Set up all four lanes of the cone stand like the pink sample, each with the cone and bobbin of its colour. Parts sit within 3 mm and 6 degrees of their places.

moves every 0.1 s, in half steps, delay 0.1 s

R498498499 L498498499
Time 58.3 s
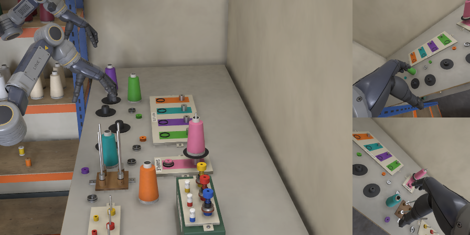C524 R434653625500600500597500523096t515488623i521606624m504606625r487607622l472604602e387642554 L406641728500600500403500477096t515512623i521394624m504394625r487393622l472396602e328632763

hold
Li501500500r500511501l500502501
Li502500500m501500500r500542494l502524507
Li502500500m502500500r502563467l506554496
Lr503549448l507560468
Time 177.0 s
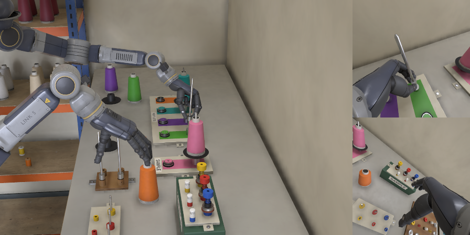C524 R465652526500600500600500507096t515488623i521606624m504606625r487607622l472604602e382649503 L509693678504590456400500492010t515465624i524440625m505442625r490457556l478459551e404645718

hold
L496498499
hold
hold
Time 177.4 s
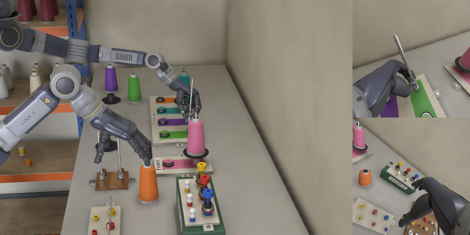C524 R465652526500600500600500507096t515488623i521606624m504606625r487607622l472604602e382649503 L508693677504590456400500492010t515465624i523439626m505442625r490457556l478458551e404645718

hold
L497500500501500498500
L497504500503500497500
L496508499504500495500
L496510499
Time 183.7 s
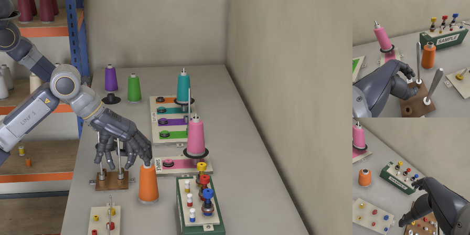C524 R465652526500600500600500507096t515488623i521606624m504606625r487607622l472604602e382649503 L454700598504587450400500492029t515475624i524431626m507431625r490460566l478461559e396672694

L499510486
L499506492t500496500i500506500m500504500
L500502497t500495500i500507500m500505500
L497500500t500495500i500507499m500505500
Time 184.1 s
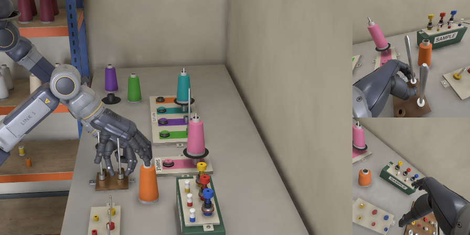C524 R465652526500600500600500507096t515488623i521606624m504606625r487607622l472604602e382649503 L454703594504587450400500492024t515473624i524434626m507433625r490460566l478461559e397673690

Lt500496500i500507499m500505500
L499500502t500496500i500506500m500505500
Lt500496500i499500500m500505500
Lt500501500m500506500
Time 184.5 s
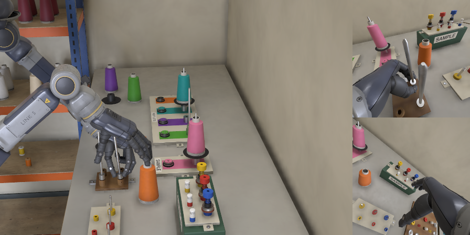C524 R465652526500600500600500507096t515488623i521606624m504606625r487607622l472604602e382649503 L454703594504587450400500492014t515469625i524441626m507439626r490460566l478461559e397673690

Lt500495499i499504499m500502499
Lt501487496i499509498m499505497r500499498l501500498
Lt501484495r500500497
Lm499505497r500500497l501499497
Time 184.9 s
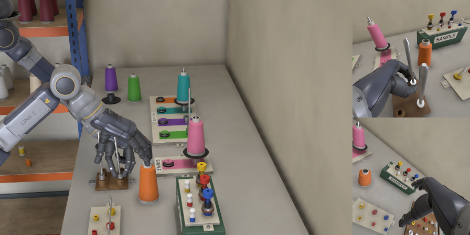C524 R465652526500600500600500507096t515488623i521606624m504606625r487607622l472604602e382649503 L454703594504587450400500492012t515468625i524442626m506441626r490460566l479461559e397673690

L496496502i499508497m500506497r500500497
L496486502i498509497r500500497l501500498e510492503
L499474502t502486496m500507497r500500497l500500498
L499462502t503486496i498509497r500500497l500500498
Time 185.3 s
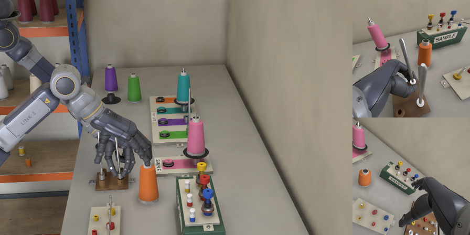C524 R465652526500600500600500507096t515488623i521606624m504606625r487607622l472604602e382649503 L454702594504587450400500492011t514467624i524442626m506441625r490460562l479460556e398672691

L499452504t503485495l500500498
L505454519500496500500t503484495i498510497m500508497r500499497l500499498
L515462538499490502500t503482494i498511496l500499498e507488516
L528474564500484500500m500509497e496492527
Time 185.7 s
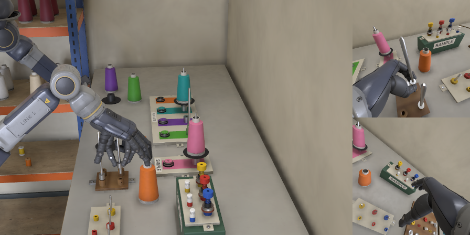C524 R465652526500600500600500507096t515488623i521606624m504606625r487607622l472604602e382649503 L455693596505587450400500491011t514467624i524442626m506441625r490460558l479460553e400670691

L535482585502478501500m499509496r499499499l500499499e485498534
L539488595502474501500t504481494i497511496l500499499e480500535
L542490598502474501500e479500532
L543492596502474501500r500498499e480498531
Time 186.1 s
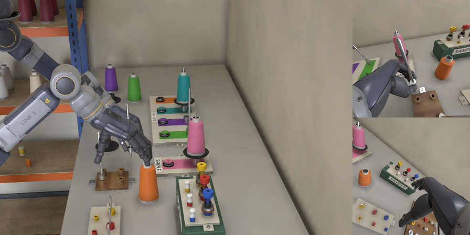C524 R465652526500600500600500507096t515488623i521606624m504606625r487607622l472604602e382649503 L463688613512587452403499475010t514467624i524443626m506441625r490459557l478458551e398669698

L541494595502474501500e483498527
L543496596502474501500e486496524
L542498598502474501500e488494524
L542498598503474500500e491494521
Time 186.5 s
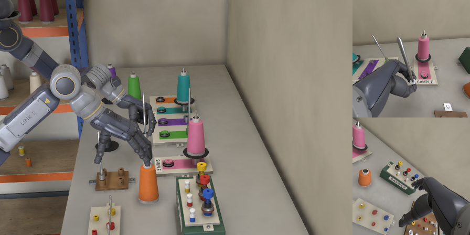C524 R465652526500600500600500507096t515488623i521606624m504606625r487607622l472604602e382649503 L473687634520588456410498456010t515467624i524442626m506441625r490457556l478458551e393669705

L543498596503472500500e495492516
L541498595502472501500e499490514
L543498596502474501500e503488515
L543500596502474501500e506486515
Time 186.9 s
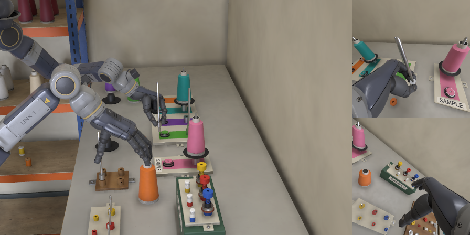C524 R465652526500600500600500507096t515488623i521606624m504606625r487607622l472604602e382649503 L483687656528588462421498438010t515467624i524442626m506441625r490457556l478458551e391667709

L541498595503474500500e508484512
L541498595503474500500e512482510
L541500595502472501500t503482494i498512495m500508496e517480508
L543506594502472501500e519480505
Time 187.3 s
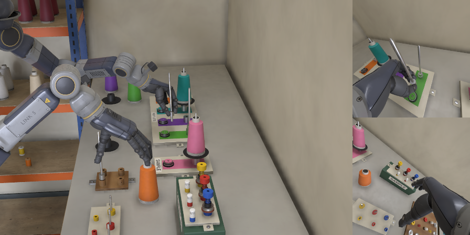C524 R465652526500600500600500507096t515488623i521606624m504606625r487607622l472604602e382649503 L493688678534589470435499424010t515467624i524442626m506441625r490457556l478458551e393664712

L541514590503474500500e520482501
L536522580503478500500e517486498
L528524567501480498500e517488495
L517516542500486500500
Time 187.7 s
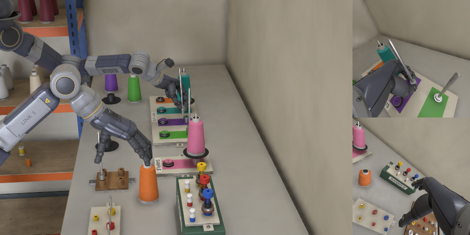C524 R465652526500600500600500507096t515488623i521606624m504606625r487607622l472604602e382649503 L503691698538590478451499413010t515467624i525443626m506441625r490457556l478458551e397660713

L506506521500494500500
hold
hold
hold
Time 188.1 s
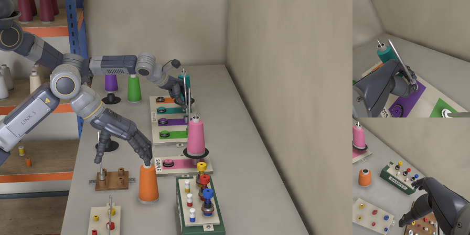C524 R465652526500600500600500507096t515488623i521606624m504606625r487607622l472604602e382649503 L506694704539590480457499410010t515467624i525443626m506441625r490457556l478458551e398659712

hold
hold
L499502502503500503500i497513495
L500506500504500508500
L500506500502500510500
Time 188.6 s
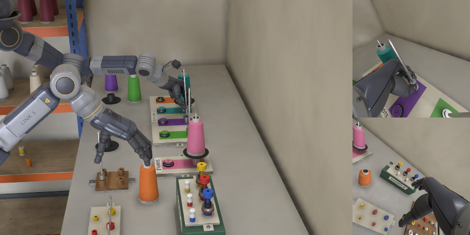C524 R465652526500600500600500507096t515488623i521606624m504606625r487607622l472604602e382649503 L506694704538591482457500410010t515467624i525443626m506441625r490457556l478458551e399658712

L500508500502500507500
L500508500502500504500
L497508500500500503500
L497508500
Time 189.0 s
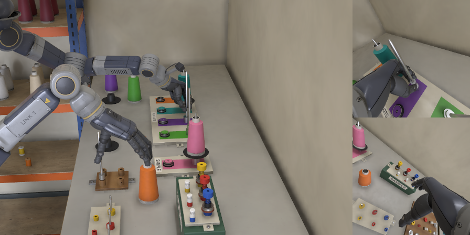C524 R465652526500600500600500507096t515488623i521606624m504606625r487607622l472604602e382649503 L506696704533593483457499410010t515467624i525443626m506441625r490457556l478458551e401657711

L497510500
L497510500
L497510500
L497510500
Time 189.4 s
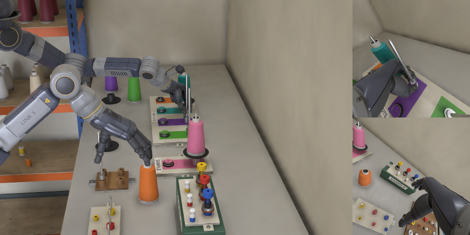C524 R465652526500600500600500507096t515488623i521606624m504606625r487607622l472604602e382649503 L506699704533593483457498410010t515467624i525443626m506441625r490457556l478458551e401658710

L497510500
L497508500
L499504502
hold
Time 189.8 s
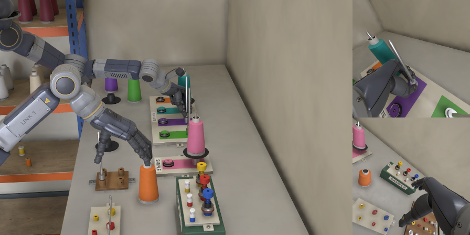C524 R465652526500600500600500507096t515488623i521606624m504606625r487607622l472604602e382649503 L506701704533593483457498410010t515467624i525443626m506441625r490457556l478458551e401658710

L497498500
Lt504482494i496514495m500507497
hold
Lt502490497i498508497m500504498
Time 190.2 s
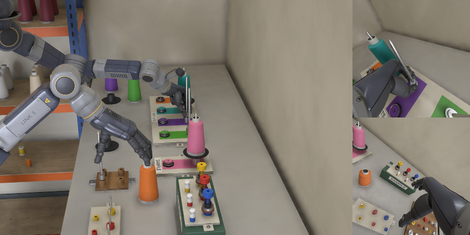C524 R465652526500600500600500507096t515488623i521606624m504606625r487607622l472604602e382649503 L506701704533593483457498410010t515467624i524443626m506441625r490457556l478458551e401659710

L497500500t500499500i501501500m500501500
Lt500501500i501499500m500499500
Lt500502500i500497500m500497500
Lt500503499i500496499m500496500
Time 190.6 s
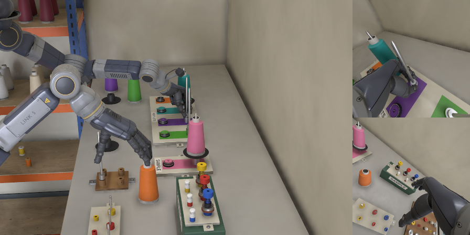C524 R465652526500600500600500507096t515488623i521606624m504606625r487607622l472604602e382649503 L506701704533593483457498410013t515469625i525441626m506440625r490457556l478458551e401659710

L499500502t500504499i500493499m500494500r500501502l500501501
L495494503t500505500i500492500m500494500r500500503
L484484507t500503500i499495500r500500504l501502505
L469474506502498501500r500501504l501501504
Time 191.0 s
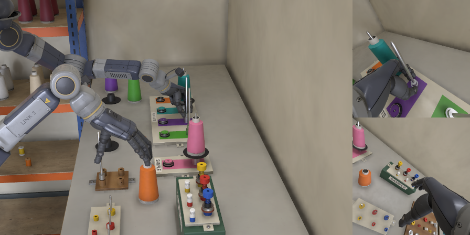C524 R465652526500600500600500507096t515488623i521606624m504606625r487607622l472604602e382649503 L505701704533593483457498410025t515474624i525433626m506434625r490457558l478459552e401659710

L456468498502498504500r500500504
L445470479505496509500t500504500i500496500m500496500r500503504l500500502e490500512
L437476451509492515500r500502504
L433484430511490519500l500500502
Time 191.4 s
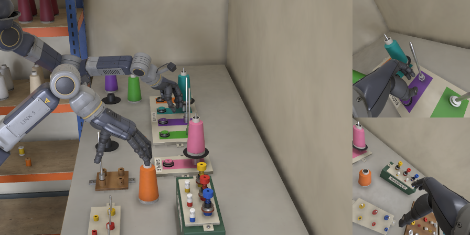C524 R465652526500600500600500507096t515488623i521606624m504606625r487607622l472604602e382649503 L495695702529595487460499409031t515476624i524431625m506431625r490459564l478460556e397660713

L429492419511490522500
L429502419512488523500r500500501l500500502
L429514419512488523500e528502459
L432520422512490520500e527502457
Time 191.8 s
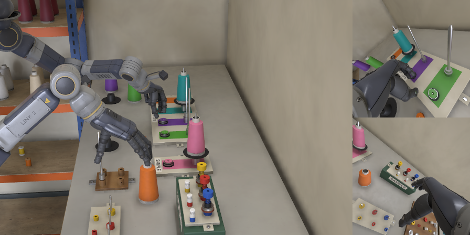C524 R465652526500600500600500507096t515488623i521606624m504606625r487607622l472604602e382649503 L479694685515599497468502405034t515478624i524429625m506429625r490460566l478460559e400661707

L439520430511490519500l501501501
L452518445507492516500e520500465
L471510469e520484488
L488504490502498504500e517478504
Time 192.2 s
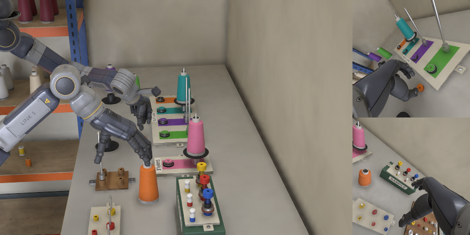C524 R465652526500600500600500507096t515488623i521606624m504606625r487607622l472604602e382649503 L467698671502600504473505404034t515478624i524429625m506429625r490460566l479461560e405662698

hold
hold
hold
hold
hold
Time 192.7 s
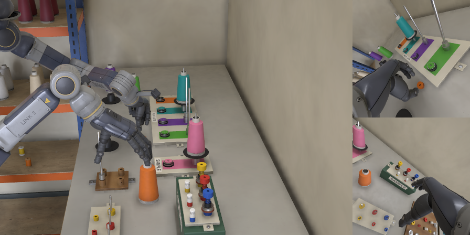C524 R465652526500600500600500507096t515488623i521606624m504606625r487607622l472604602e382649503 L467698671501600505474505404034t515478624i524429625m506429625r490460566l479461560e407659699

L497510500
L497520500
L496530502
L497536503497502500500
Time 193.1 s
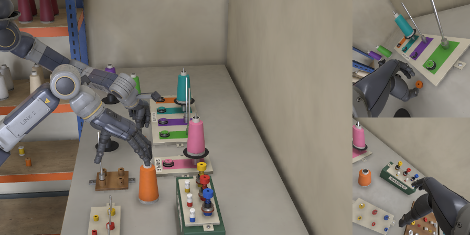C524 R465652526500600500600500507096t515488623i521606624m504606625r487607622l472604602e382649503 L466701670501600505474505404034t515478624i524429625m506429625r490460566l479461560e406660699

L497536503
L497528503
L497520500
L497514500t500497500i500504500m500504500
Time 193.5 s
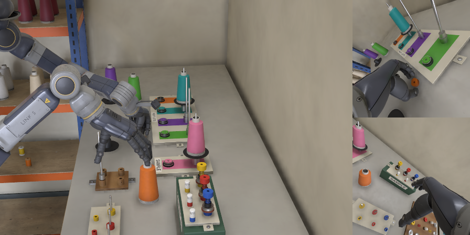C524 R465652526500600500600500507096t515488623i521606624m504606625r487607622l472604602e382649503 L466709670501600504473504404034t515478624i524429625m506429625r490460566l479461560e404663698

L499506502t500489500i500511500m500511500
L499502502t501497500i499502500m500502500
Lt501492499i499504499m500503499r500500498l500500498
Lt501489497i499505498m500505498r500500497l501500497
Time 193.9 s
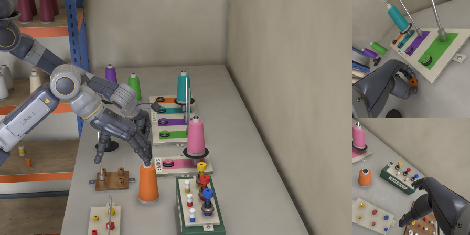C524 R465652526500600500600500507096t515488623i521606624m504606625r487607622l472604602e382649503 L466710670501600504473504404023t515472624i524434626m506434625r490460566l479461560e404664698

Lr500500497
Lr500500497l501500497
Li499506499r500500497
Lr500500497l500500498
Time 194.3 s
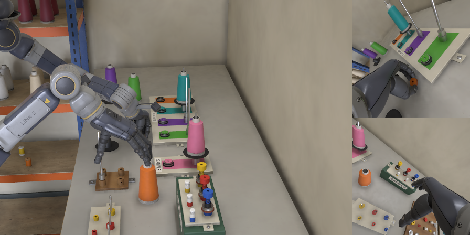C524 R465652526500600500600500507096t515488623i521606624m504606625r487607622l472604602e382649503 L466710670501600504473504404019t515470624i524436625m507436625r490460562l479461556e403664698

Lr500500497l500500498
hold
L497500503r500499497l500499498
hold
hold
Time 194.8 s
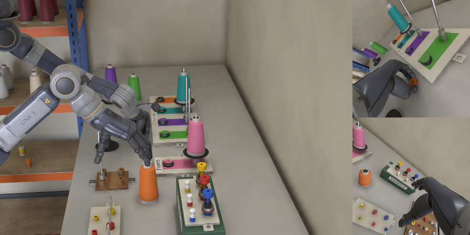C524 R465652526500600500600500507096t515488623i521606624m504606625r487607622l472604602e382649503 L466710670501600504473504404019t515470624i524436625m507436625r491460558l479460552e403664698

L497490503r499499499l500499499
L499476507e509488508
L502466523e506482518
L505464545r500498499l500499499e497484529
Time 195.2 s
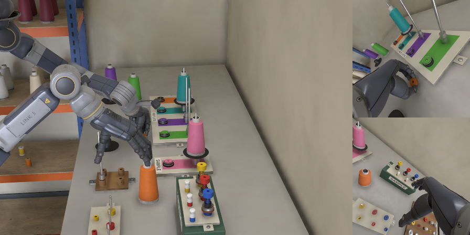C524 R465652526500600500600500507096t515488623i521606624m504606625r487607622l472604602e382649503 L467707672501600504473504404019t515470624i524436625m507436625r490459557l478459552e404663699

L509468572e487486541
L513472593e480486550
L515474602e477484551
L514474607e475482550
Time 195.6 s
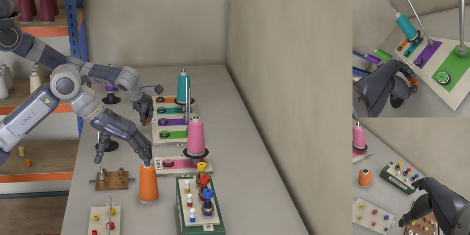C524 R465652526500600500600500507096t515488623i521606624m504606625r487607622l472604602e382649503 L469700688501600504473504404019t515470624i524436625m507436625r490457556l478458551e401660708

L513476605e476480545
L514478604e477480541
L514486604e480482535
L514494607e480482531
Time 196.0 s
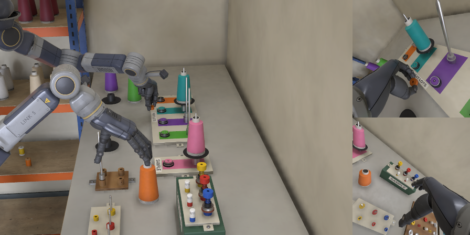C524 R465652526500600500600500507096t515488623i521606624m504606625r487607622l472604602e382649503 L473695715501600503473504404019t515470624i524436625m507436625r490457556l478458551e394655720

L514500607e484484526
L515504605e488484521
L515506605e492484517
L514506604e497482513
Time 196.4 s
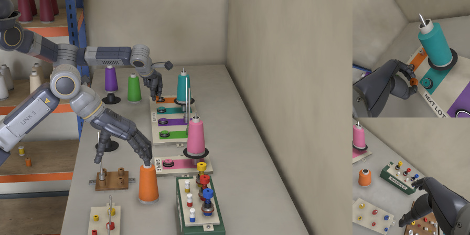C524 R465652526500600500600500507096t515488623i521606624m504606625r487607622l472604602e382649503 L477696735500600503473503404019t515470624i524436625m507436625r490457556l478458551e392652724

L511506594e502482510
L510504580e508484506
L507502549e509490502
L502500523e506494499
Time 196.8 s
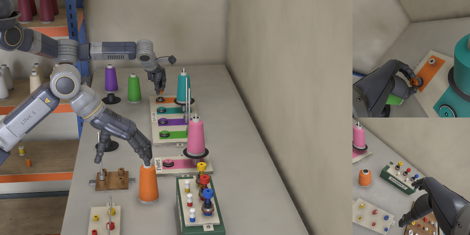C524 R465652526500600500600500507096t515488623i521606624m504606625r487607622l472604602e382649503 L479698755500600503473503404019t515470624i524436625m507436625r490457556l478458551e392648727

hold
hold
hold
hold
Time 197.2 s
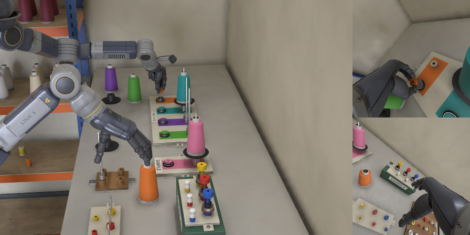C524 R465652526500600500600500507096t515488623i521606624m504606625r487607622l472604602e382649503 L480698756501600504473504404019t515470624i524436625m507436625r490457556l478458551e392647727

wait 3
L498498499
hold
L498498499
hold
hold
L497504500
L497512500501500498500
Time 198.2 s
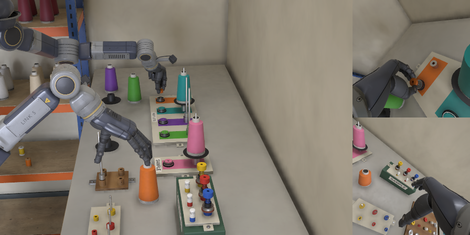C524 R465652526500600500600500507096t515488623i521606624m504606625r487607622l472604602e382649503 L480698756501600504473504404019t515470624i524436625m507436625r490457556l478458551e392647727

L498518499
L498520499
L497518500
L497514500
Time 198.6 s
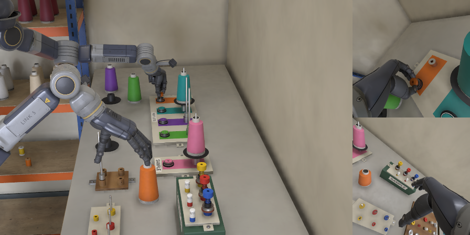C524 R465652526500600500600500507096t515488623i521606624m504606625r487607622l472604602e382649503 L480702756501600504473504404019t515470624i524436625m507436625r490457556l478458551e392649726

L497510500
L497506500
hold
hold
